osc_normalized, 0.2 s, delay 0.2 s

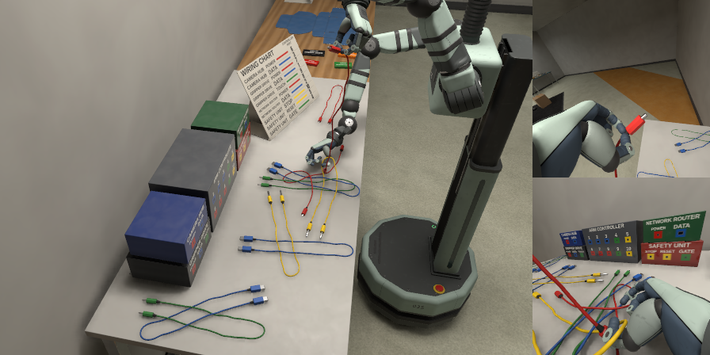R 481 202 839, -6 82 -57, 100 8 0, 14, tips 14 20 91, 14 58 92, 5 37 62, -8 34 56. L 426 469 1400, 39 36 -85, 68 -74 0, 0, tips 14 -30 91, 16 -43 92, 5 -37 53, -8 -36 47. Base. Camera 381 1477 1867, 17 -74 -65, -98 -21 -1

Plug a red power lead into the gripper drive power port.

[0.000, 0.000, 0.000, 0.000, 0.000, 0.000, 0.65, 0.000, 0.000, 0.000, 0.000, 0.000, 0.000, 0.000, 0.000, 0.000, 0.000, 0.000, 0.000, -0.026, 0.018, 0.064, -0.005, 0.001, -0.013, 0.99, 0.000, 0.000, 0.000, 0.000, 0.000, 0.000, 0.000, 0.000, 0.000, 0.000, 0.000, 0.000, 0.000, 0.000, 0.000]
